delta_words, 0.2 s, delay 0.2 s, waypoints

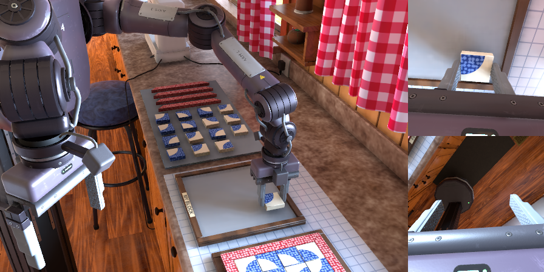R -193 402 416, 0 100 0, -44 0 -90, 110. L 162 711 833, 0 100 0, 97 0 26, 49. Base. Camera 762, -1 53 85, 100 2 0

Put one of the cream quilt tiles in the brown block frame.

R right 0 tipaway 0 L right 1 down 9 near 1 tipaway 0 close 5 B500500500
